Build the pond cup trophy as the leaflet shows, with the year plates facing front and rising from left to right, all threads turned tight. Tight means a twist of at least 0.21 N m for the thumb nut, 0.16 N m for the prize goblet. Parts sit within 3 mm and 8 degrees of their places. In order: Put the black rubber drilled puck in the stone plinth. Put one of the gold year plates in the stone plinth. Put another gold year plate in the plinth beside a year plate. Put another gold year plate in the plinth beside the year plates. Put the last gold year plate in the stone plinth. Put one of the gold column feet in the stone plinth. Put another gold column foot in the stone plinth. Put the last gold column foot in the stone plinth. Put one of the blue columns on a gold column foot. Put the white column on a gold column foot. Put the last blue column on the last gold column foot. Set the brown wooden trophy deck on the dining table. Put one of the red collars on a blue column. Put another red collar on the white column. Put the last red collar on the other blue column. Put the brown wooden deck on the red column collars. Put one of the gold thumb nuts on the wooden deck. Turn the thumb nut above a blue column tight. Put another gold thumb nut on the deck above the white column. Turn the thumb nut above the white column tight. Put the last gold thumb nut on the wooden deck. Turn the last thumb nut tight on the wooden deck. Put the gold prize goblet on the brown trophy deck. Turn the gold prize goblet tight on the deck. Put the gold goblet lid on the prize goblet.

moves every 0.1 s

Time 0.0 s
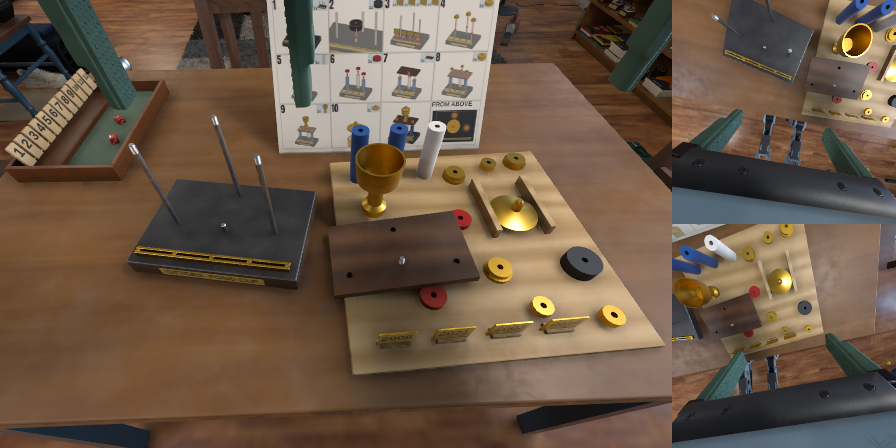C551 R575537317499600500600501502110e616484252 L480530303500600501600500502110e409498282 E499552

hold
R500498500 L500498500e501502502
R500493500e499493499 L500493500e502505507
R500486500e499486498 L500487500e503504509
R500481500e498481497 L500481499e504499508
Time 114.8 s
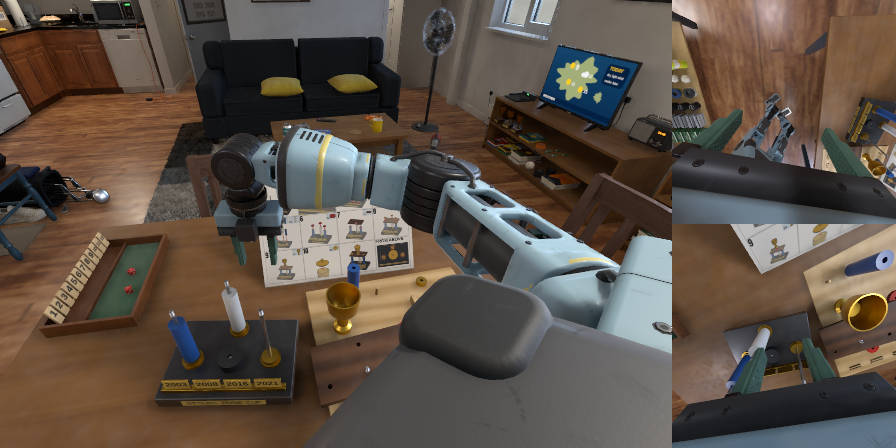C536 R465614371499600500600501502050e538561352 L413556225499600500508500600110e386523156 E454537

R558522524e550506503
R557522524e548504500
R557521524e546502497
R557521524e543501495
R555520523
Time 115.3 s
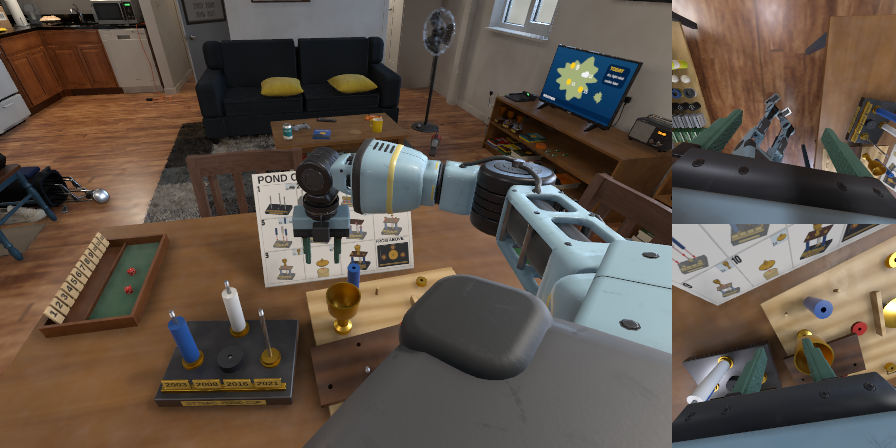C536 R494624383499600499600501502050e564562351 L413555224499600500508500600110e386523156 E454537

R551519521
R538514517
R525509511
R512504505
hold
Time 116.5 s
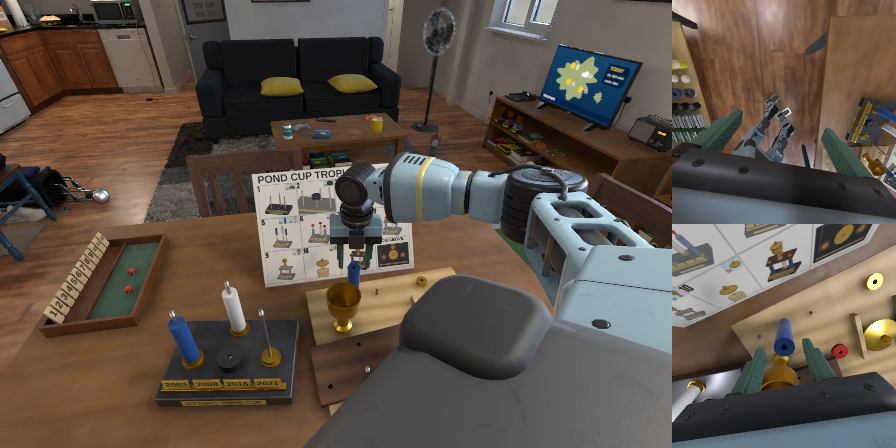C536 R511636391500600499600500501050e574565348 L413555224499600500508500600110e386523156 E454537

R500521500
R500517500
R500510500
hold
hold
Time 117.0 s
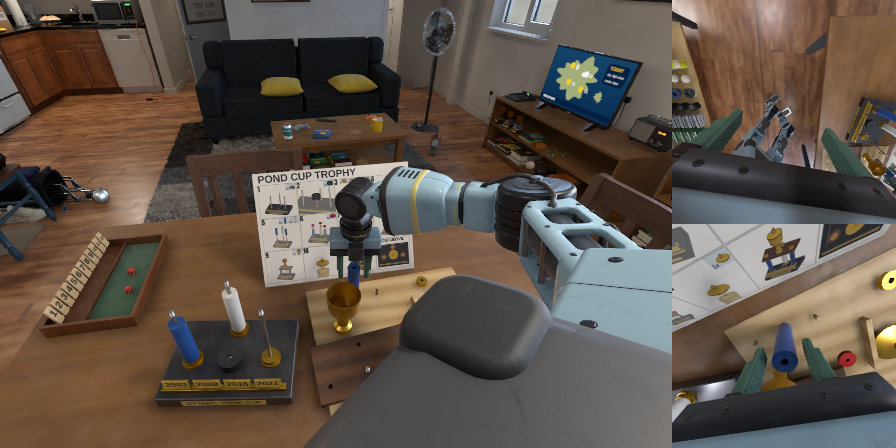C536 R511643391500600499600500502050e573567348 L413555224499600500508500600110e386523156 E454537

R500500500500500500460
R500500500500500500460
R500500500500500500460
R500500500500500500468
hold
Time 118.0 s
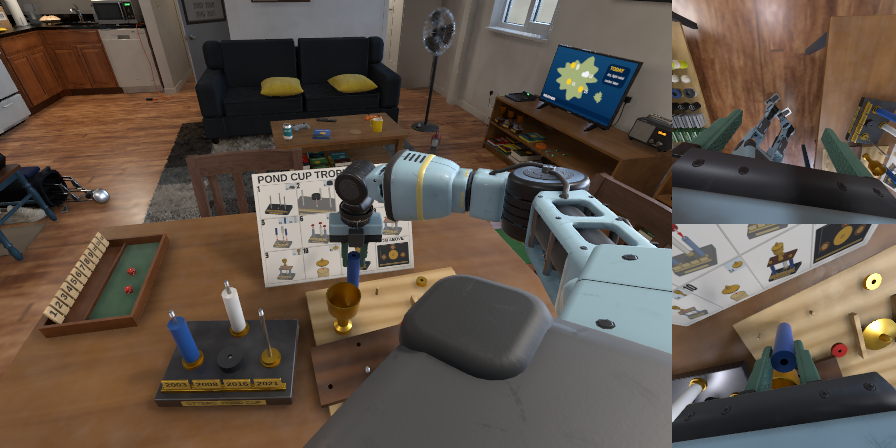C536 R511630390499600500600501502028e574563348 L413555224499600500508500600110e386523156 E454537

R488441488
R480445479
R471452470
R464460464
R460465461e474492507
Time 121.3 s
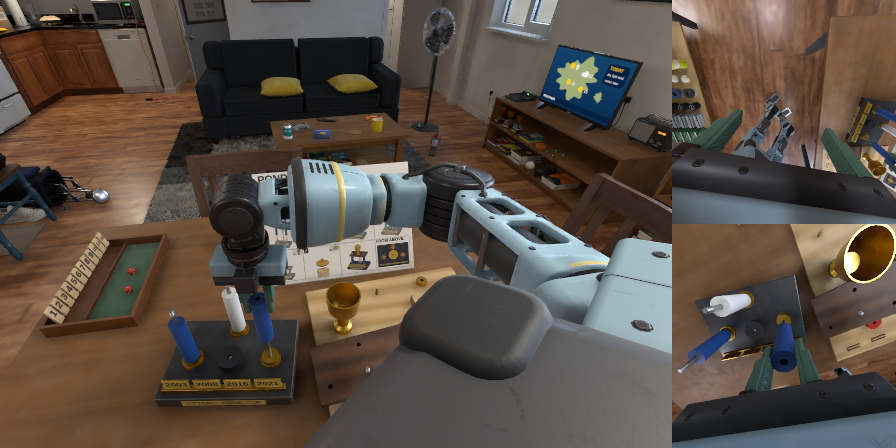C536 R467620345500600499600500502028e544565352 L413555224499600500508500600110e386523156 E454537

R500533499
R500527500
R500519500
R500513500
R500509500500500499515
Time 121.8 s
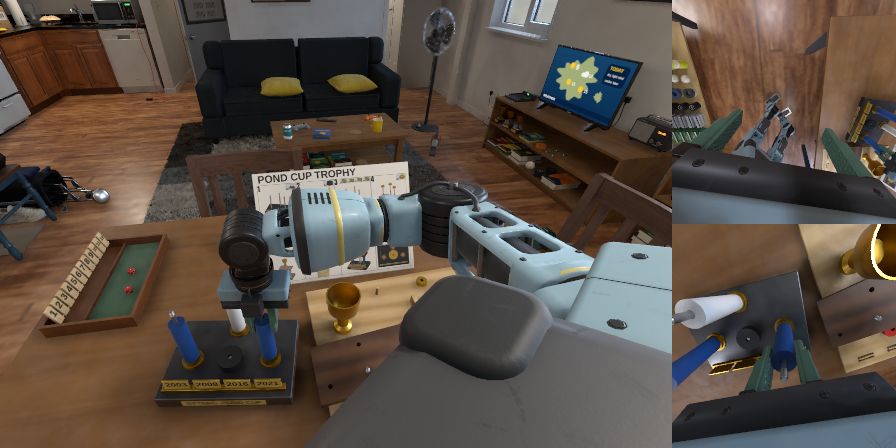C536 R467633345500600499600500502028e544571350 L413555224499600500508500600110e386523156 E454537

R500505500
hold
hold
hold
hold
R500488500
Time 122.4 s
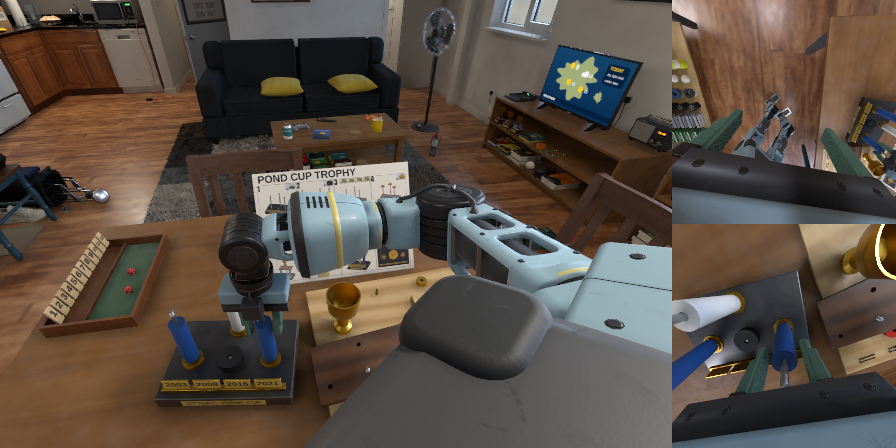C536 R467634345501600499600499502043e544572350 L413555224499600500508500600110e386523156 E454537

R501474500
R503457500501499500500
R510450498500498500500e509476506
R530464496500496500500
R550490493500493500485
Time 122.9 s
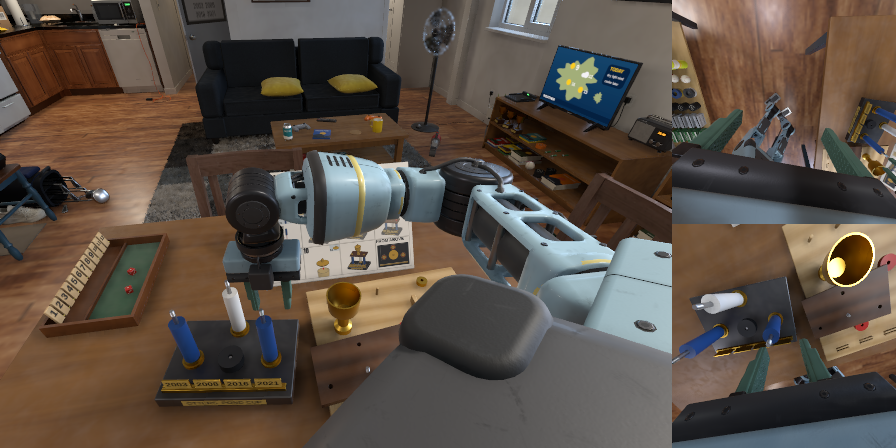C536 R473615345500600500600500505043e550563352 L413555224499600500508500600110e386523156 E454537

R560515491499492500500
R560528492499492500500
R557533492500492499500
R552530492500493499500
R540523493500494500500
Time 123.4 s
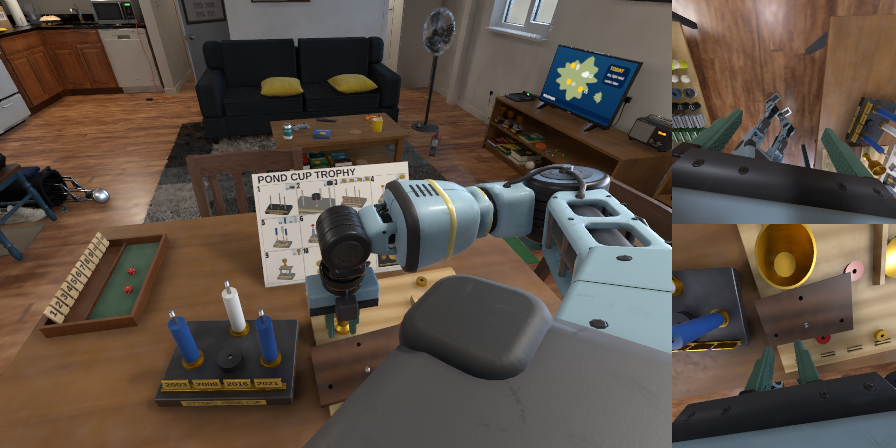C536 R506628340500600500598500520028e580562347 L413555224499600500508500600110e386523156 E454537

R527515496499496500500
R513508498
hold
hold
hold
B501501499
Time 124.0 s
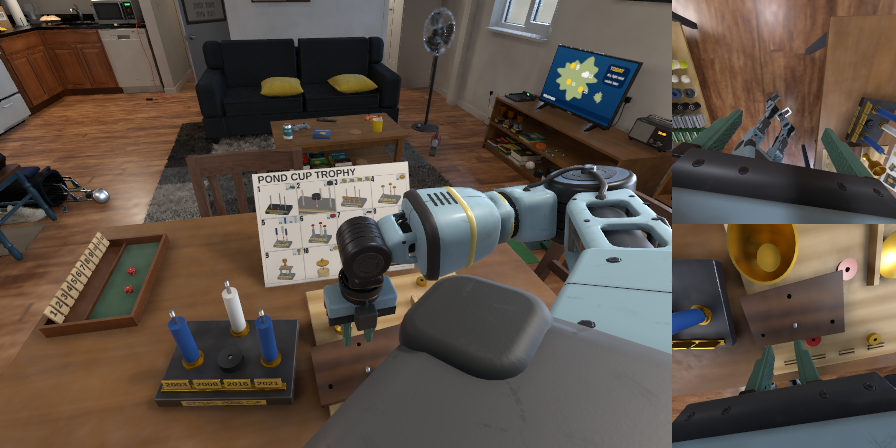C536 R511631339500600499597500523028e587561344 L413555224499600500508500600110e386523156 E454537

B505505489
B514512472
B522519455
B527523446
B528523446
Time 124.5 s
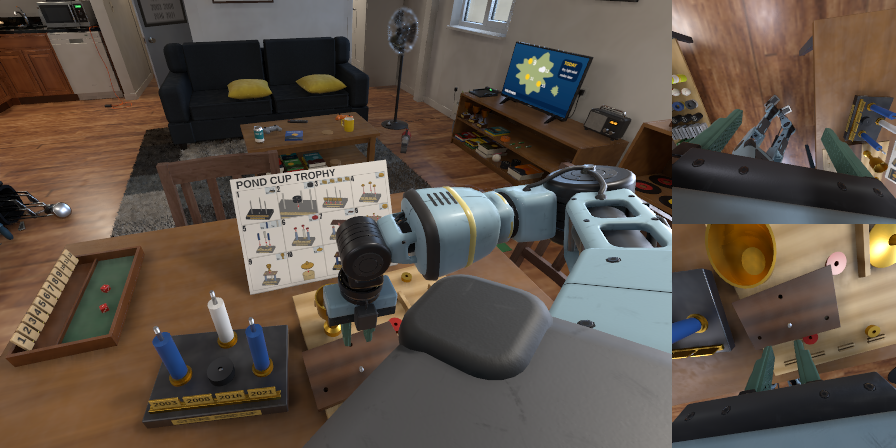C536 R511631339500600499597500523028e586561344 L413555224499600500508500600110e386523156 E454537

B523519455
B514512471
hold
hold
hold
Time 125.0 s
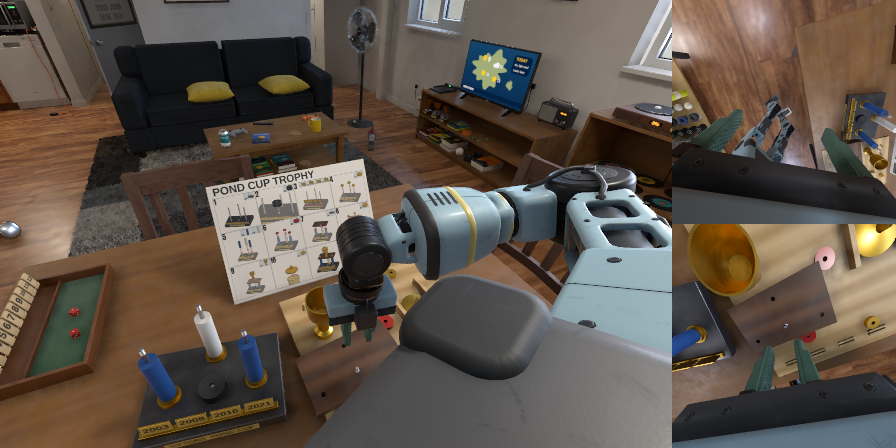C536 R511631339500600499597500523028e586561344 L413555224499600500508500600110e386523156 E454537

hold
hold
hold
hold
hold
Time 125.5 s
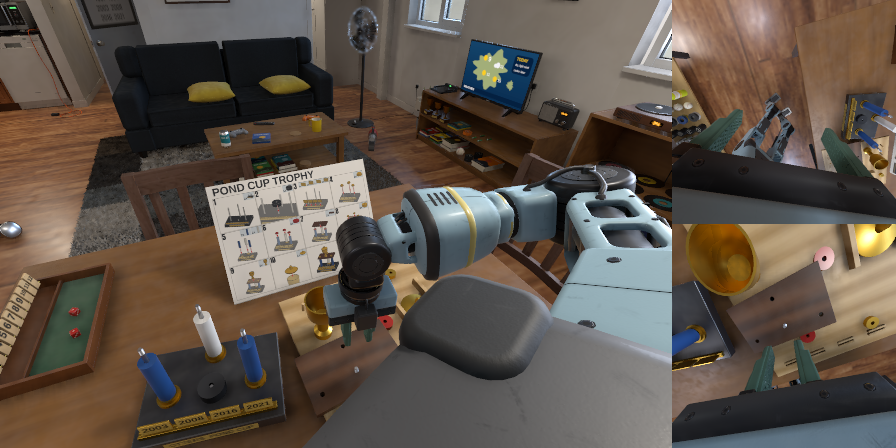C536 R511631339500600499597500523028e586561344 L413555224499600500508500600110e386523156 E454537

R500491500500498500500
R500484500500494500500
R500489500499483500500
R500500499499472500500
R500510500499465500500
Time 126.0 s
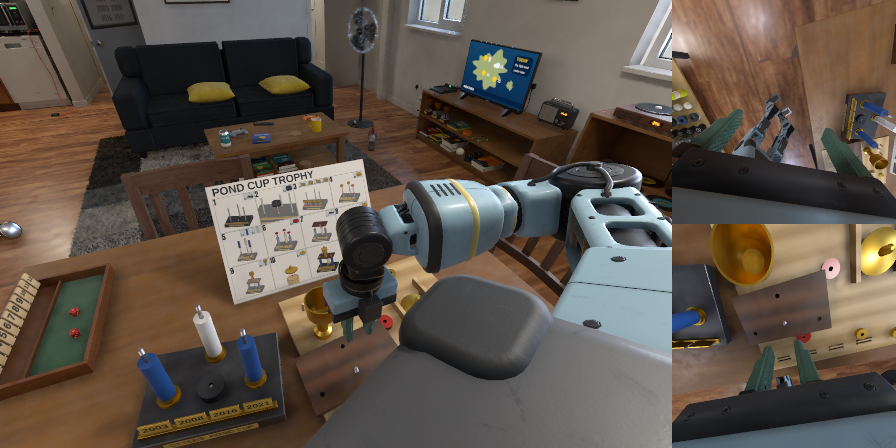C536 R511627339500600498592500540028e587560344 L413555224499600500508500600110e386523156 E454537

R500515500498462499500
R501517500498462498500
R501517500499462499500
R501517500500461499500
R501518500500461499500e493503502
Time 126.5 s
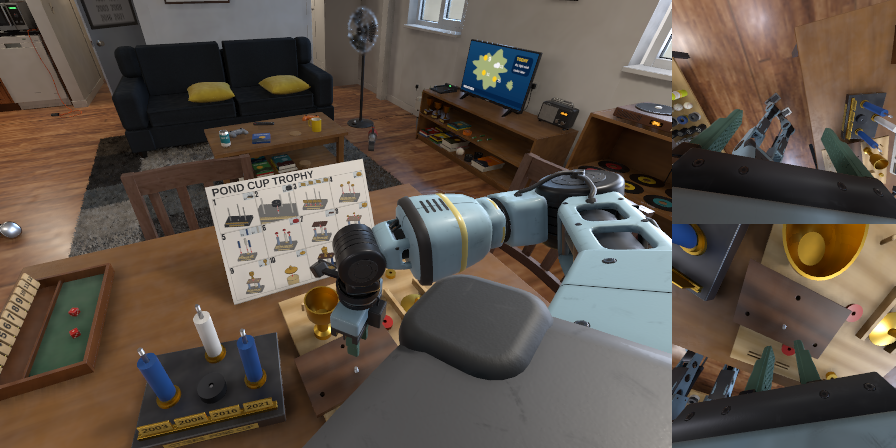C536 R511636339504600497538501593028e584563345 L413555224499600500508500600110e386523156 E454537

R501518500500462499500
R500517501500462499500
R500516500500464498500
R501514500500467499500
R501511500500475499500
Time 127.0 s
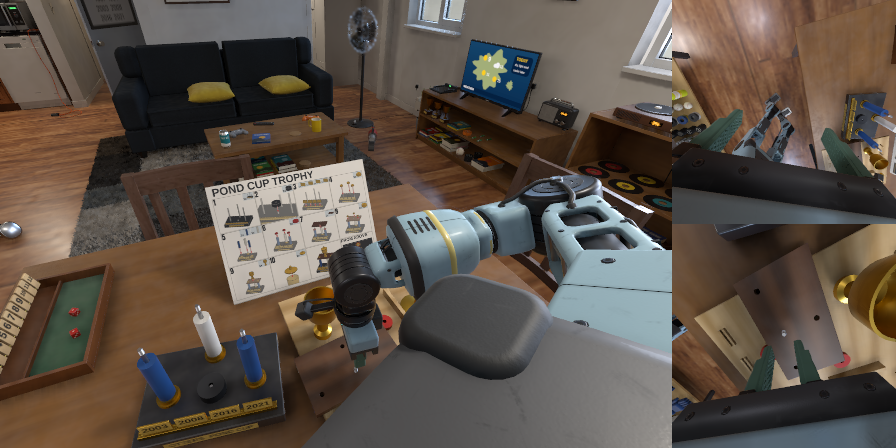C536 R511646339506600501471501596028e581566346 L413556225499600500508500600110e386523156 E454537

R500507500500484499500
R499503501501492500500
R500501501
R501500500500500500500
hold
R500501500
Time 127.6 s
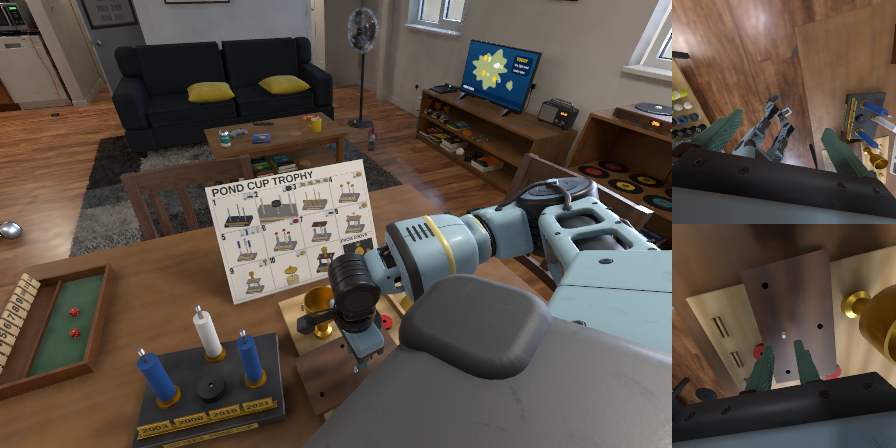C536 R511648339507600502457501590028e580567346 L413556225499600500508500600110e386523156 E454537

R500507500
R500514500
R500519500
R499521500
R499519499
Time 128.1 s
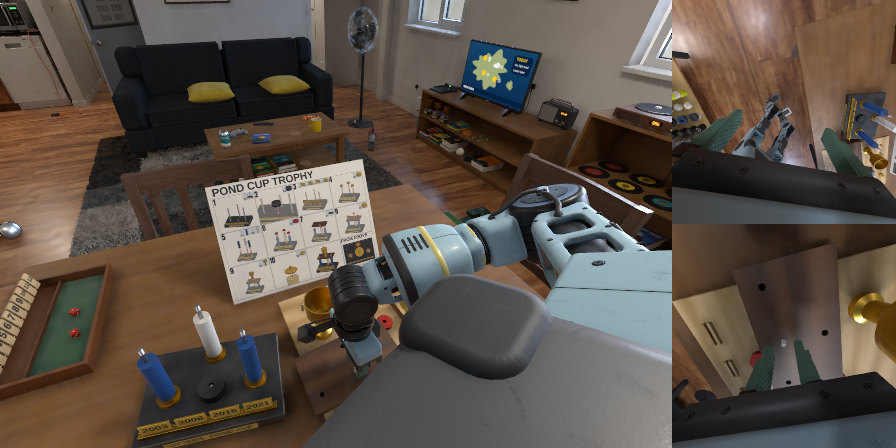C536 R511655339507600502457501590028e578570345 L413556225499600500508500600110e386523156 E454537

R500515499
R500508500
hold
hold
R501501500500500500472
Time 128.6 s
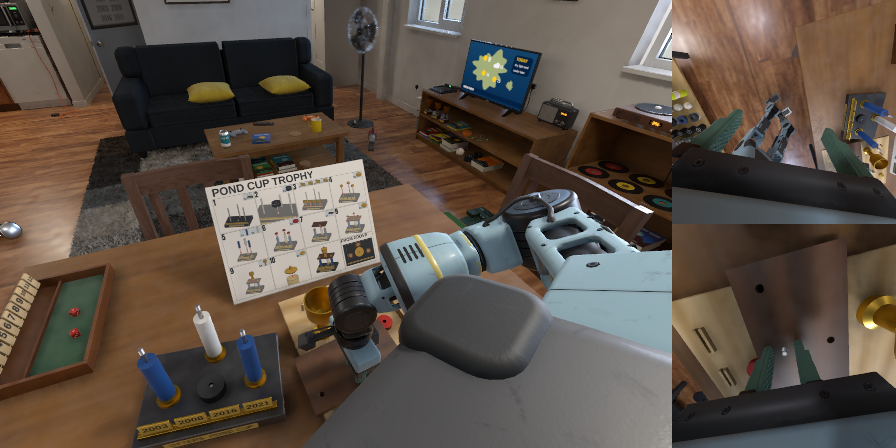C536 R511659339507600502457501590028e578572345 L413556225499600500508500600110e386523156 E454537

hold
hold
R500501500
hold
hold
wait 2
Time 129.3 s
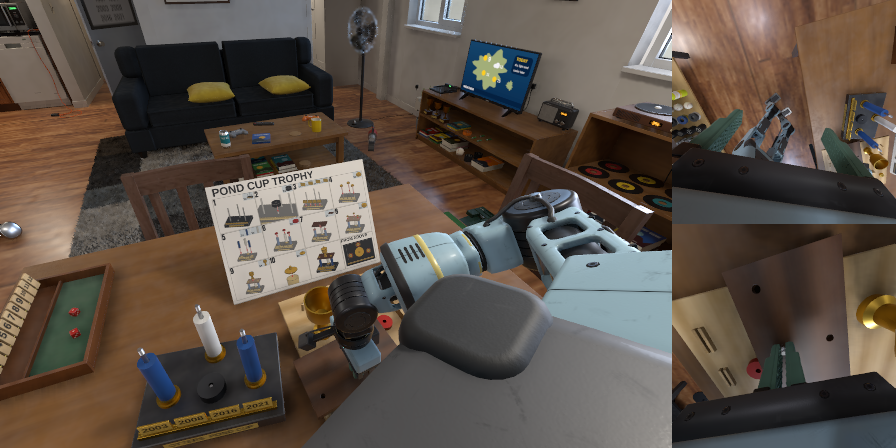C536 R511659339507600502457501590007e578572345 L413556225499600500508500600110e386523156 E454537

R501490498
R501478494
R498465484e504486503
R495459471500501500500
R486461463500502500500
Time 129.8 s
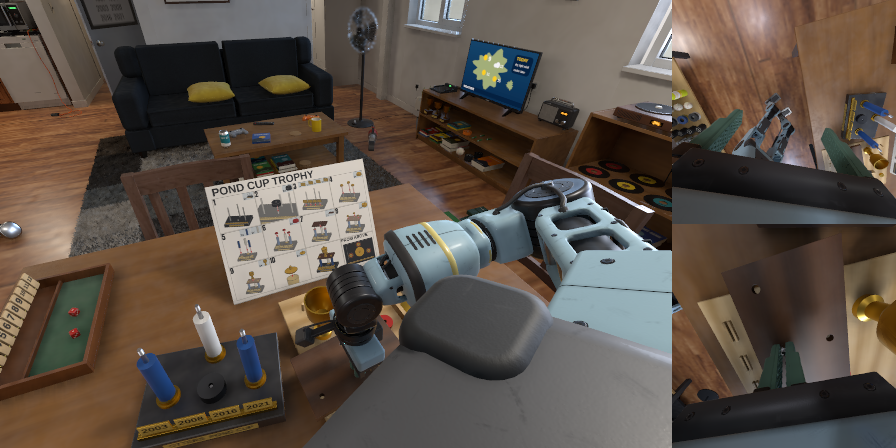C536 R511646332507600502457501590007e579567346 L413555224499600500508500600110e386523156 E454537

R476467460499503500500
R469474460499503501500
R465478460499503501500
R464479459499503501500e446511505
R464479460500503501500e442508502
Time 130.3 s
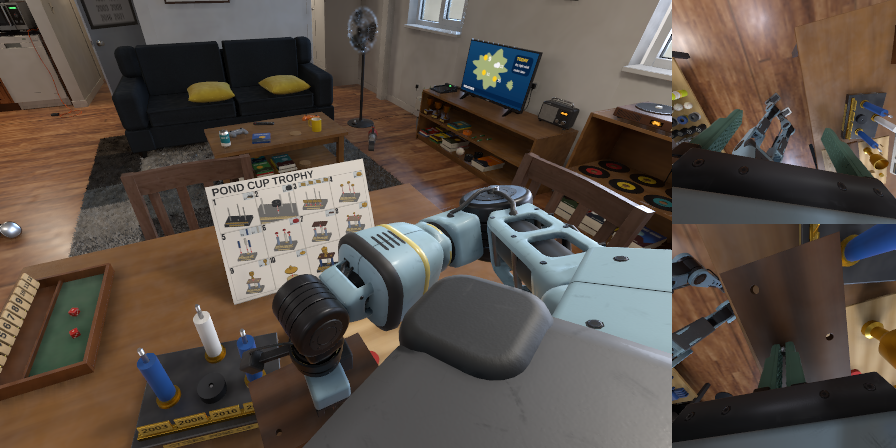C536 R495631310506600501463501593007e558572350 L413555224499600500508500600110e386523156 E454537

R464480460500503502500e441507498
R463481460499503502500
R462482460499503501500
R461487462499503501500
R459502468500504502500
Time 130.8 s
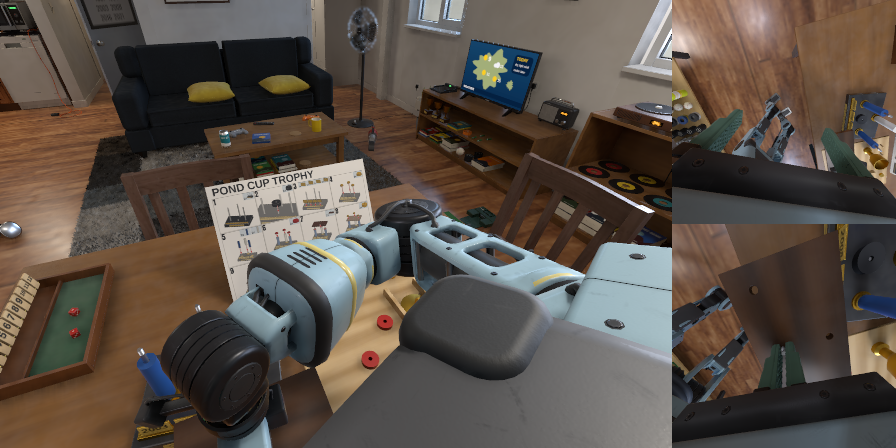C536 R475622289504600500468502595007e526576345 L413555224499600500508500600110e386523156 E454537

R458518476500504502500
R462534487499504502500
R466544497499504502500
R470548503500504502500e491517485
R472546504500503502500e491515486
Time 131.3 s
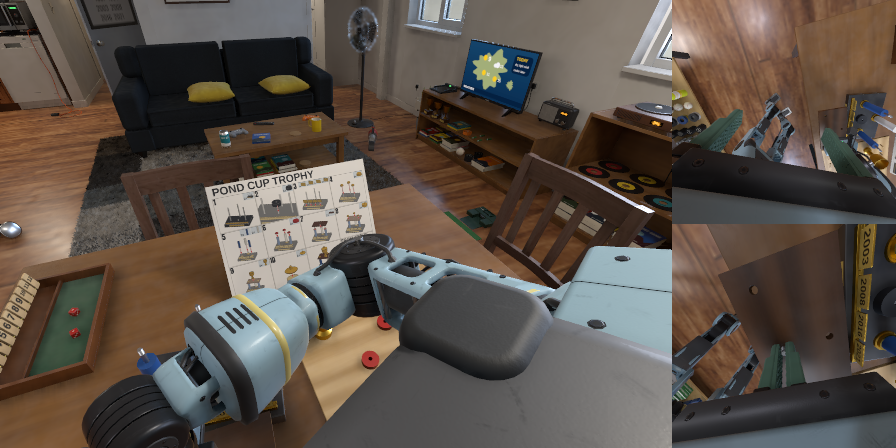C536 R455640282502600499476502597007e512585335 L413555224499600500508500600110e386523156 E454537

R478537503500502502500
R486526502
R493513503
hold
R500500501
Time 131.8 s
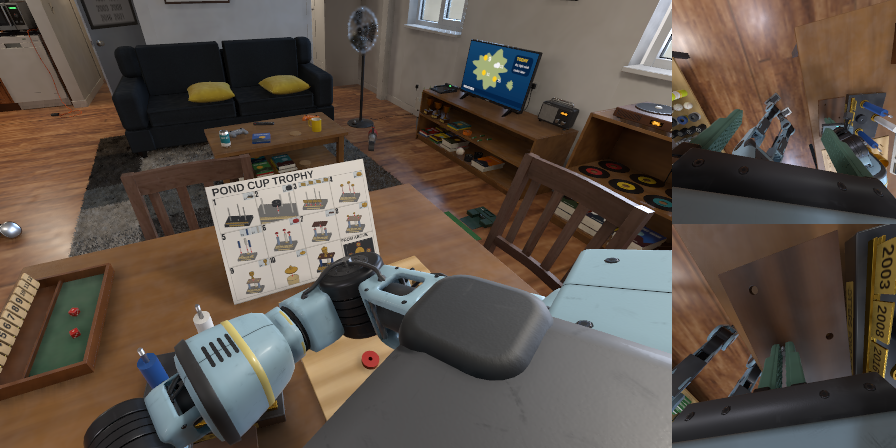C536 R448652283500600498478502597007e510589331 L413555224499600500508500600110e386523156 E454537

hold
R500501500500501500500
R501508500500503500500
R501515501501505500500
R501520500501505500500
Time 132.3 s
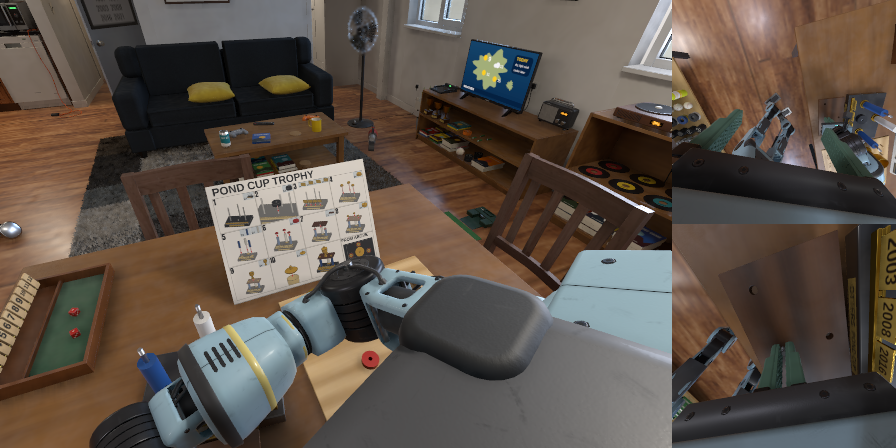C536 R448655283500600499482501598007e510591330 L413555224499600500508500600110e386523156 E454537

R500520500500504500500
R500516500
R500511500500501501517
R500505500
R501502500
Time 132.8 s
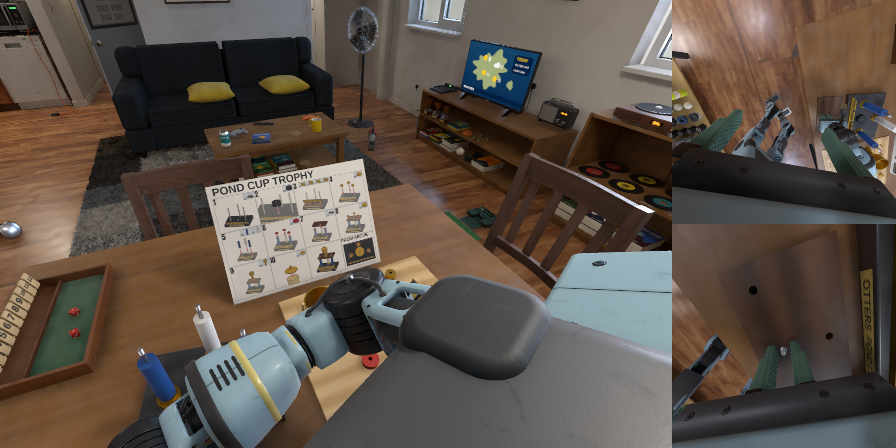C536 R448663283499600499486501599019e511595328 L413555224499600500508500600110e386523156 E454537

hold
hold
hold
R500490500
R503480502
R515476512500503500500
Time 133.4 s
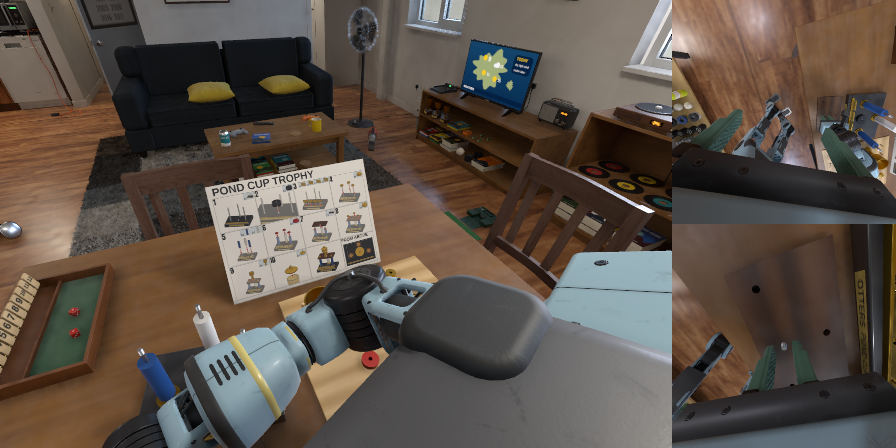C536 R449658284499600499486501599024e512593329 L413555224499600500508500600110e386523156 E454537

R530480524500507500534e529487525
R542489533500509500500
R548497537499510499500
R550502538499510499500
R550503538500510500500
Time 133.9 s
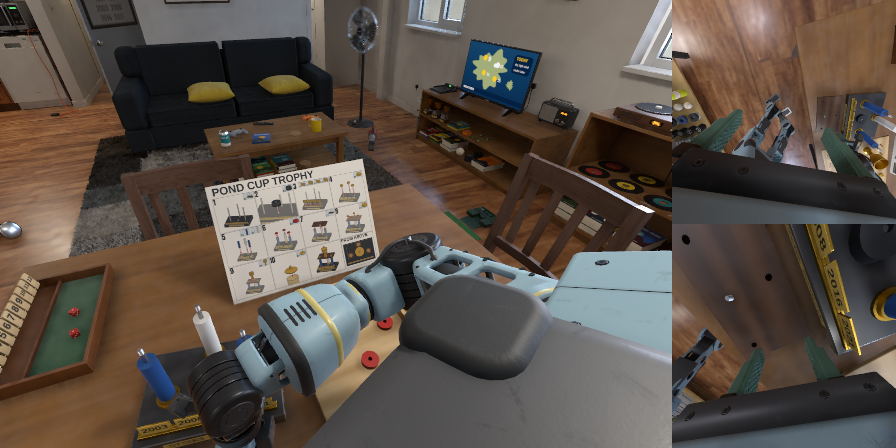C536 R470653301499600498502502600058e536588342 L413555224499600500508500600110e386523156 E454537

R550503538500510500500
R550503538500510499500e559481510
R550503539500510499500e557477506
R550504539500511500500e556476501
R550503539500511500500
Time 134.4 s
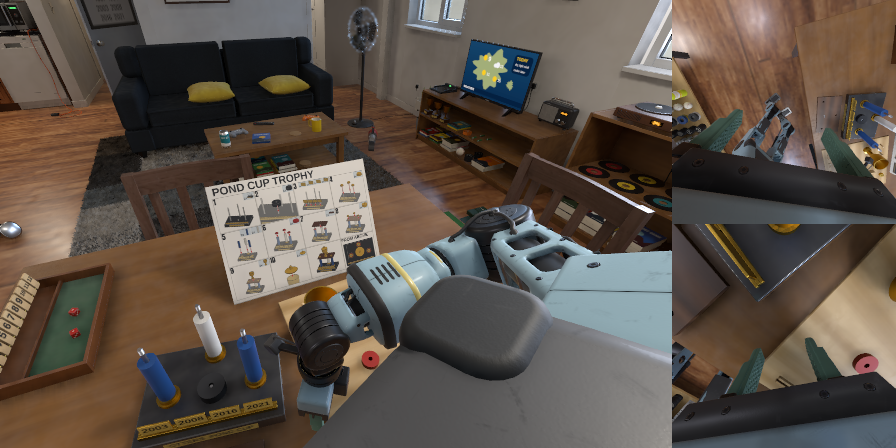C536 R498655321499600498521502598058e568578346 L413555224499600500508500600110e386523156 E454537

R549503540500510499500
R544502544500510500500
R540502548500511500500
R534501553501511500500
R528501556500510500500
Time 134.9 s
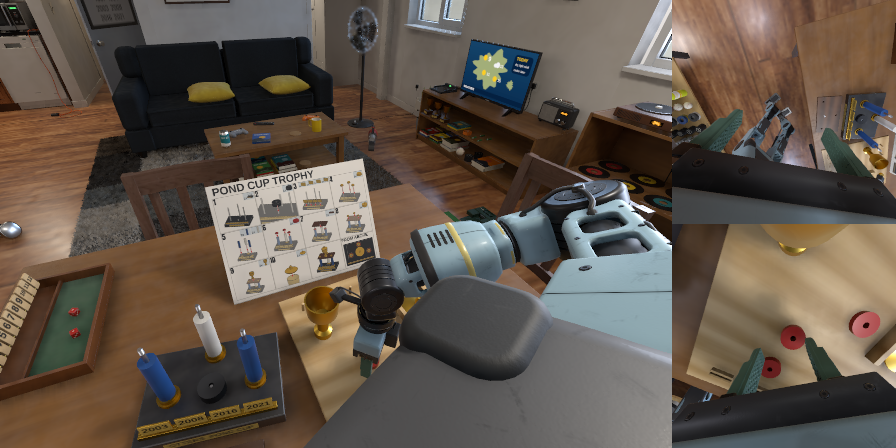C536 R520656346499600499540501592058e589566342 L413555224499600500508500600110e386523156 E454537

R523501555500510499500
R518500552500509500500
R513500540501507500500
R509500526501505500500
R504500512
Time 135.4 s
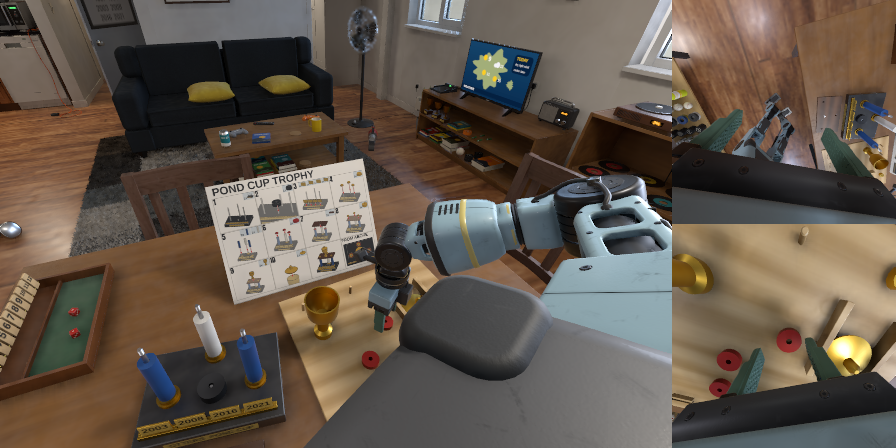C536 R529657370499600499553501585058e591564341 L413555224499600500508500600110e386523156 E454537

hold
hold
hold
R500507500
R500514500
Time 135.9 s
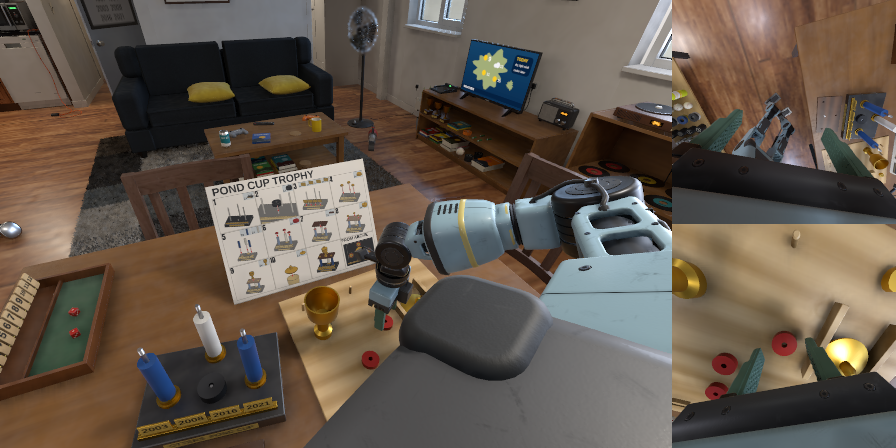C536 R530658371499600499553501585058e590564341 L413555224499600500508500600110e386523156 E454537

R500517500e492505503
R500515501
R500508501500500500500
hold
hold
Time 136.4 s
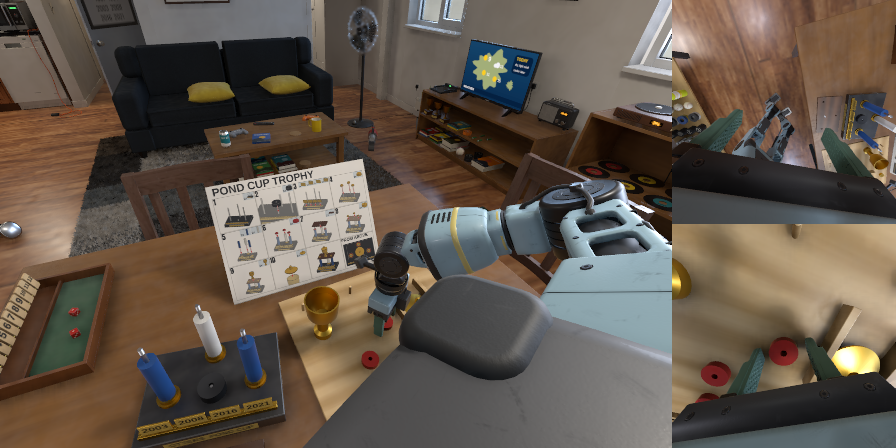C536 R530664371500600499553501585058e588566342 L413555224499600500508500600110e386523156 E454537

R500500500500500500460
R499500500500500500460
R499500500500500500460
R500500500500500500465
hold
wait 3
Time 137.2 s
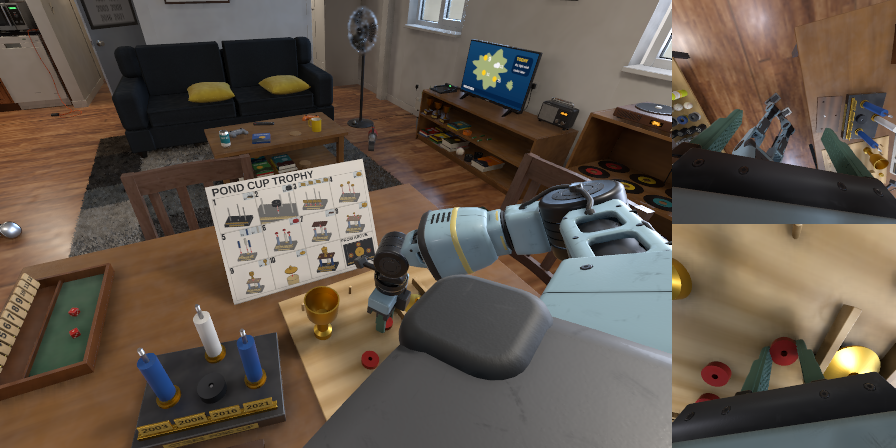C536 R530664371499600499553501585034e588566342 L413555224499600500508500600110e386523156 E454537

R500488500
R499474499
R495457498500501500500
R487447494500503500500
R473447489500506500500
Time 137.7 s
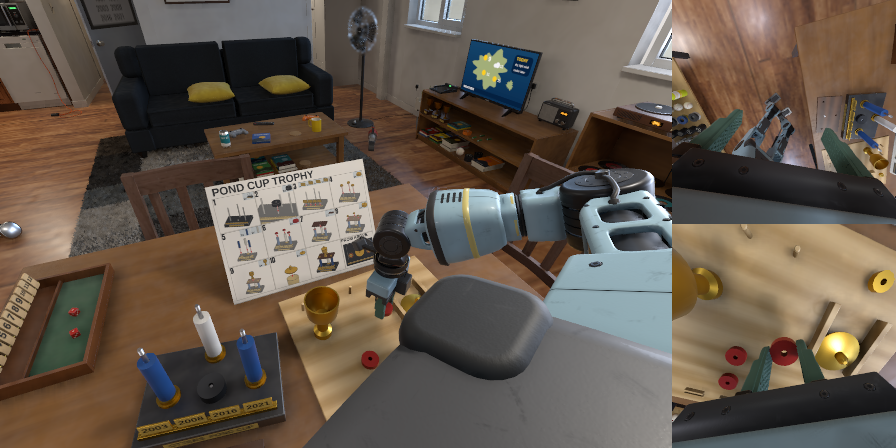C536 R527647370499600500555501584034e592560341 L413555224499600500508500600110e386523156 E454537

R459454483499508499500
R448465478499510499500
R442472476500512500500e462507516
R440476475500513500500
R441476475500512500500
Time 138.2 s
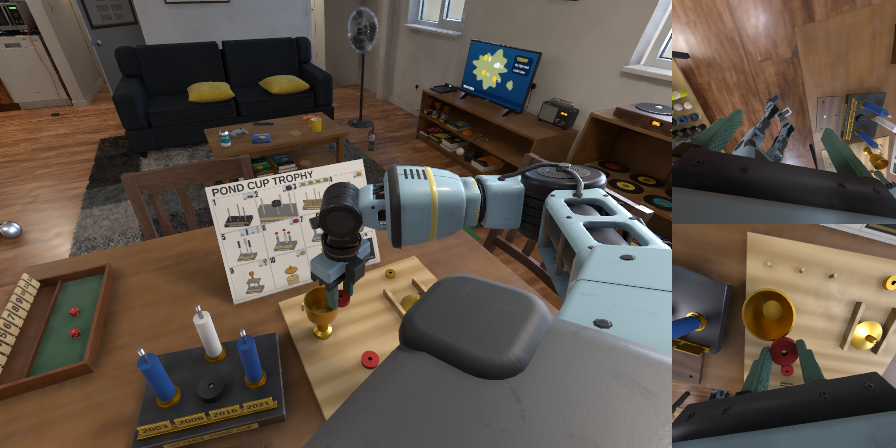C536 R500628359500600499570501571034e576563348 L413555224499600500508500600110e386523156 E454537

R441478475500512500500
R441476476500513500500
R441476475500513500500e441500505
R441477475500512501500e440497501
R440481474500512501500e438497496
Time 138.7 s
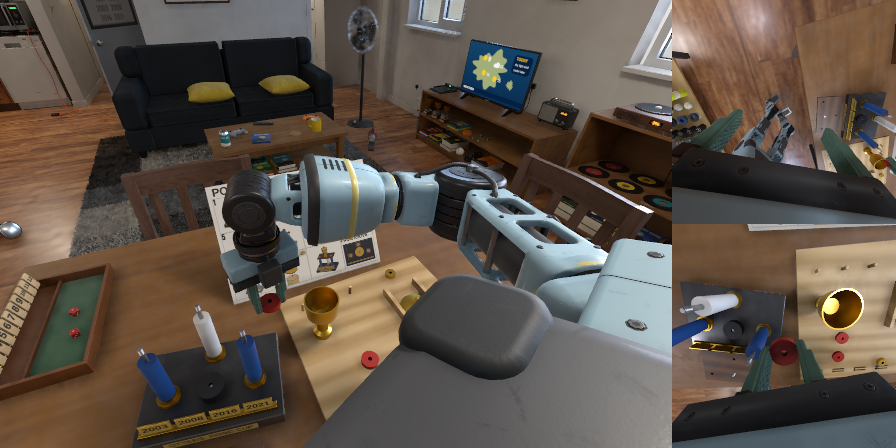C536 R471617347500600499584500555034e545565352 L413556224499600500508500600110e386523156 E454537

R439486474500513500500e437498491
R438493474500513500500e436499485
R438501474500512501500e439501479
R440508475501512501500e442502474
R445511477501511501500e447502471
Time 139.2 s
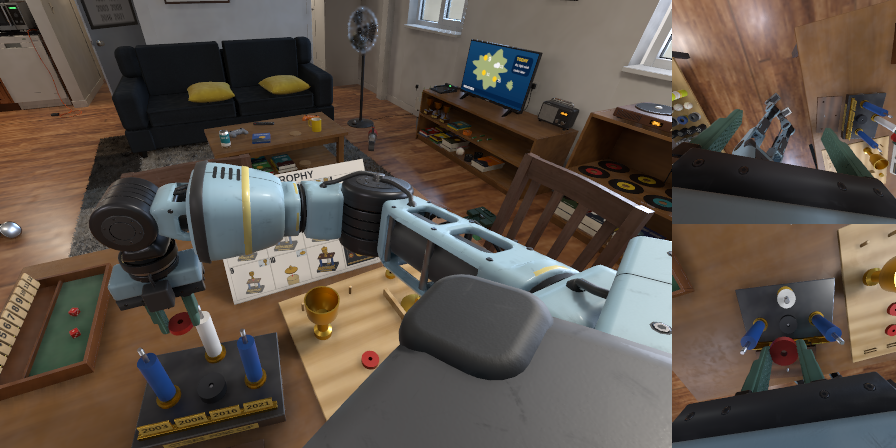C536 R438612333500600499594500534034e512564342 L413555224499600500508500600110e386523156 E454537

R458511482500508501500
R472507489500506501500
R487505495
hold
hold
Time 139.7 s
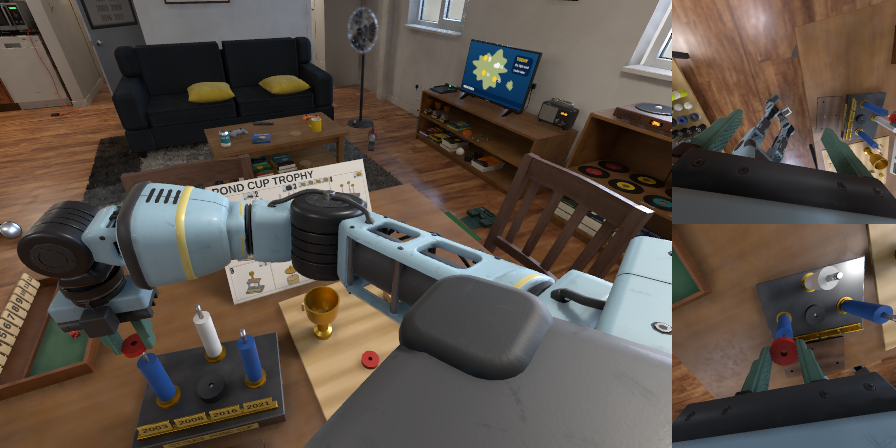C536 R422616325500600499597500523034e499565334 L413555224499600500508500600110e386523156 E454537

hold
R500502501
R500504501
R500507500
R500508500
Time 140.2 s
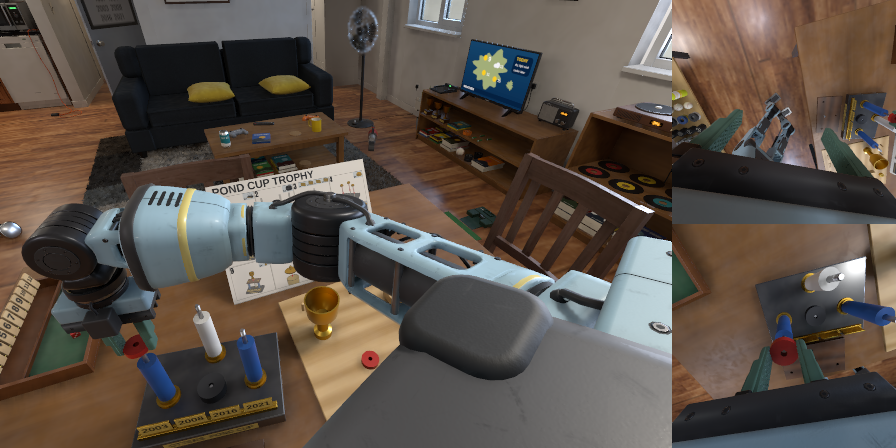C536 R422618326500600499597500523034e499566334 L413555224499600500508500600110e386523156 E454537

R500506500
hold
hold
hold
R500511500
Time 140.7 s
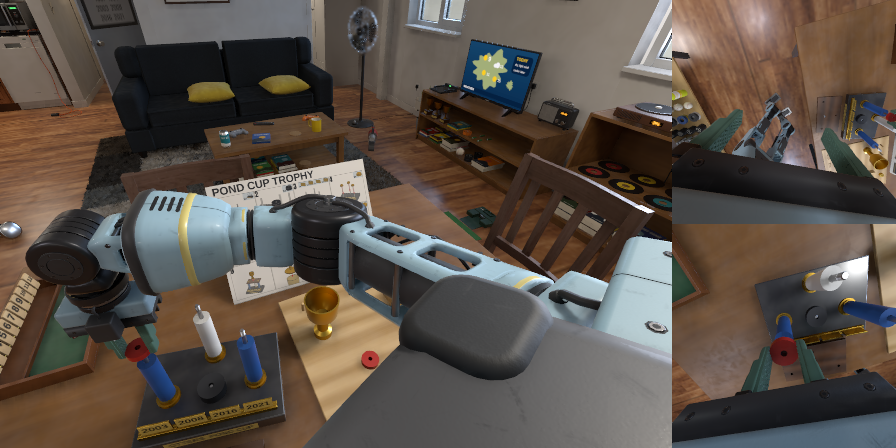C536 R422620326499600499597501523034e499567334 L413555224499600500508500600110e386523156 E454537

R500522500
R501521500
R500510500500500500517
R500504500
hold
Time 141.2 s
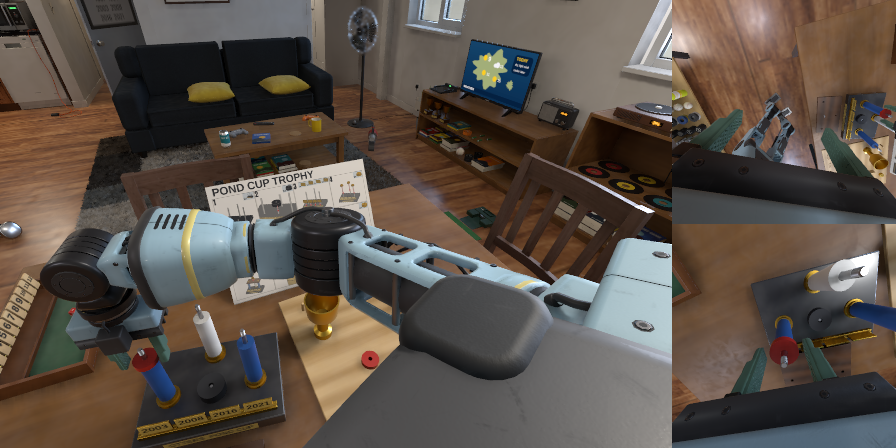C536 R422627326500600499597500523051e499570333 L413555224499600500508500600110e386523156 E454537

R500500500
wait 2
R500490500
R501478499
R510466494e508484511
R522463487500500500506
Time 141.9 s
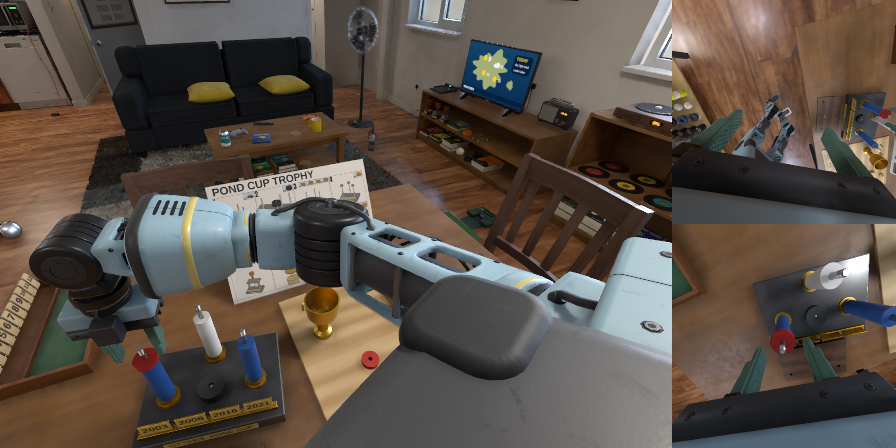C536 R424619325500600499597500523051e501567335 L413555224499600500508500600110e386523156 E454537

R537474479
R549492476
R556509485
R558518497e549512519
R557525509e554510517
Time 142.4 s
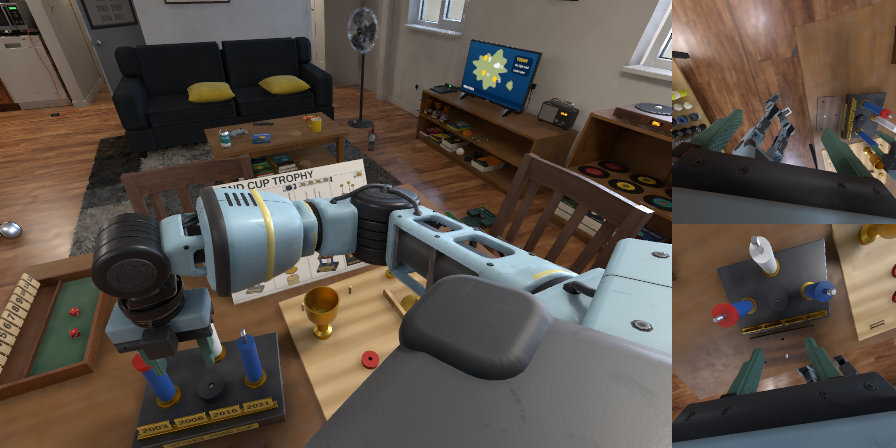C536 R449615317499600499597501523057e521569346 L413555224499600500508500600110e386523156 E454537

R554529517
R552531521
R551531522
R551530522
R551530522
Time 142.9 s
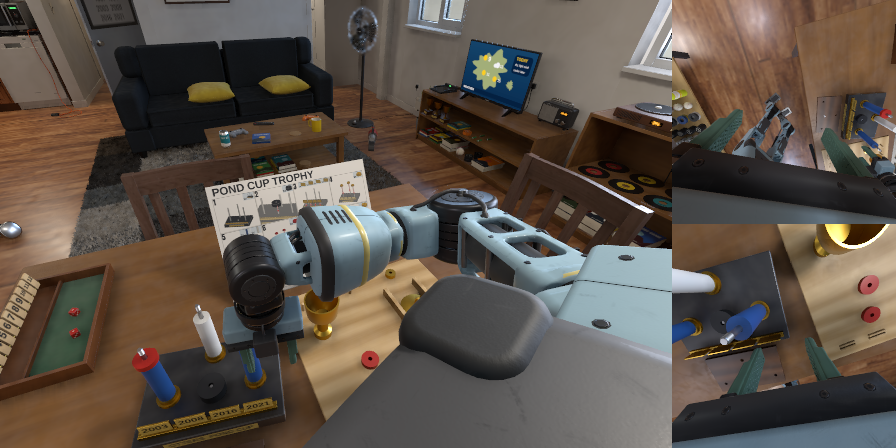C536 R477631328500600499597501523057e552574350 L413555224499600500508500600110e386523156 E454537

R551530522e553495496
R550530522e550492494
R550530523e547492491
R550530522e543490490
R548528522
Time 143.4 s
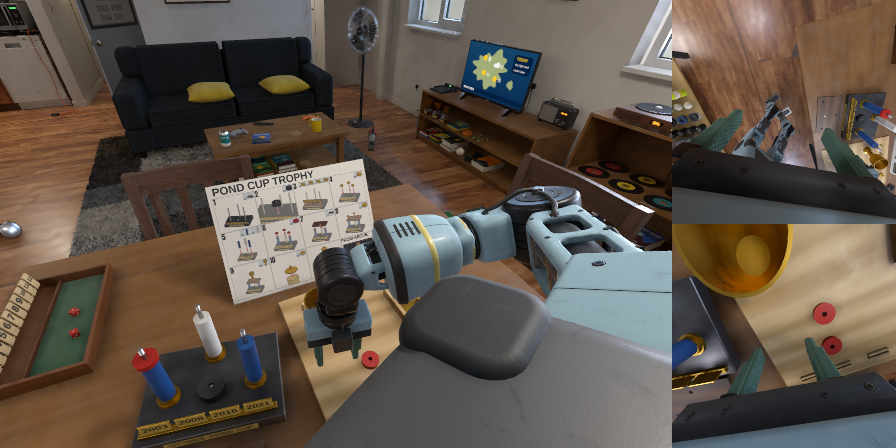C536 R504647339500600499597501523057e578570346 L413555224499600500508500600110e386523156 E454537

R544525520
R533519515
R521513509
R510506505
hold
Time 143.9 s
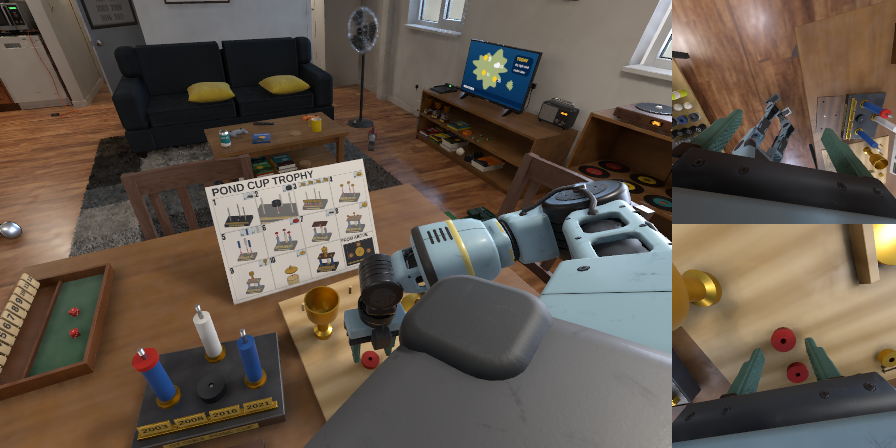C536 R520656346500600499597501523057e589566342 L413555224499600500508500600110e386523156 E454537

hold
hold
hold
R499507501
R498514503
R499517502
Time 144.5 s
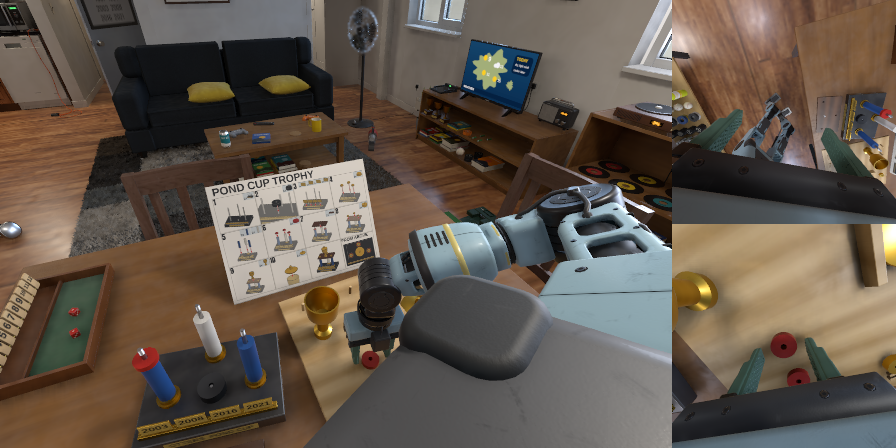C536 R519659347500600499597501523057e588568342 L413555224499600500508500600110e386523156 E454537

R500515500
R500509500
R500503500
hold
R500500500500500500460
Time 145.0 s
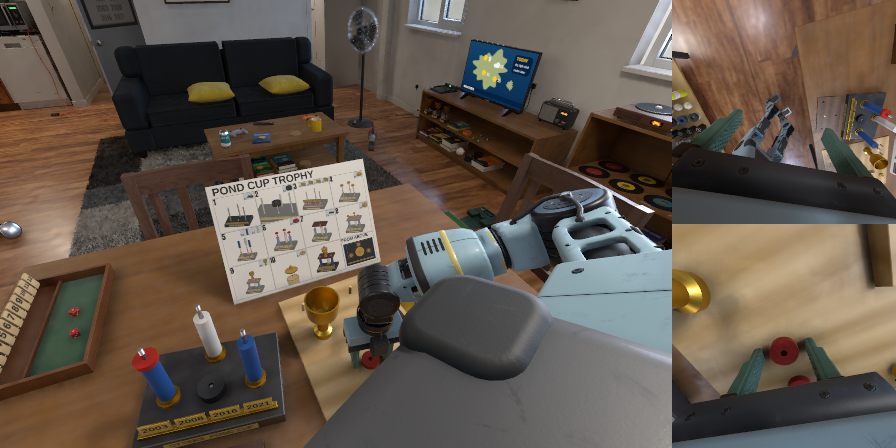C536 R519663347500600499597501523057e586570342 L413555224499600500508500600110e386523156 E454537

R500500500500500500460
R500500500500500500460
R500500500500500500460
hold
hold
R500490500
